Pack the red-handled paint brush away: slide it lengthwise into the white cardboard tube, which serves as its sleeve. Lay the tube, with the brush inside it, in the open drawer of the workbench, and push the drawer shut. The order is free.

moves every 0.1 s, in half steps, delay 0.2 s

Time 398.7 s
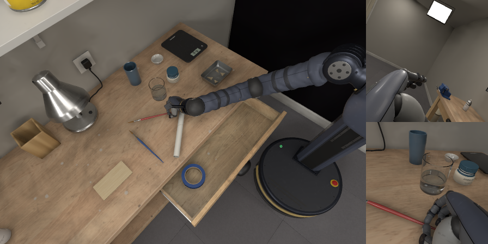C561 R467714381455588488473499596000t518536606i519551608m507544565r490542558l478541552e566693398 L593635229407524528535529589096t515512623i521394624m504394625r487393622l472396602e694697245

R500490500t499489501i498514500m500499504r500500502l500500502
R493482498t499492501m499500506l501498503
R483476496t500497500m499500506r500497504l501499505
R465480490t500501499m500500505r500497504
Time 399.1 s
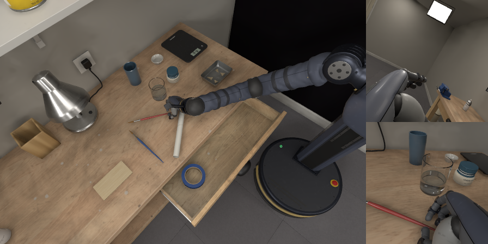C561 R466713381454588488473499596012t517527607i518564608m507544569r490542560l478540554e565692397 L593635229407524528535529589096t515512623i521394624m504394625r487393622l472396602e694697245

R440490484m500500502r500498503l500500504
R427498481m500500502r500500502l500500502
R429500481
R447500485r500501501
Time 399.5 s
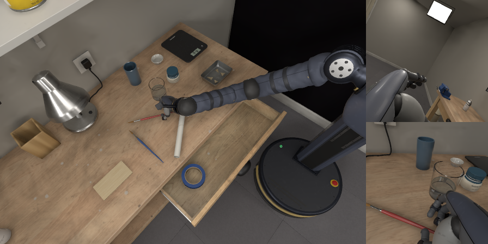C561 R455710378455588488474500596013t517528606i517567608m506544573r490539564l479539559e557686390 L593635229407524528535529589096t515512623i521394624m504394625r487393622l472396602e694697245

R466500490r500501501
R483500496
Rr500501501
hold
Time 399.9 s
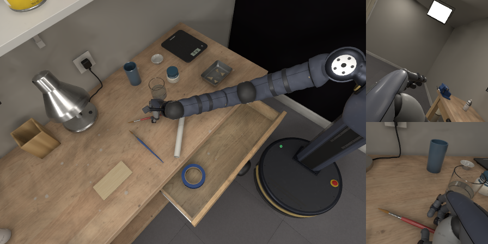C561 R447710375455588488474500596013t517528606i517567608m506544574r490540565l478539559e552681383 L593635229407524528535529589096t515512623i521394624m504394625r487393622l472396602e694697245

hold
R502502500t500502500i500498499
R502504500500502500500t500504499i501495498m500500498r500500498l500500499
R502508500t500501500i500498499m500499500r499500500l501500500
R502508501500502500500m500500501l500500501
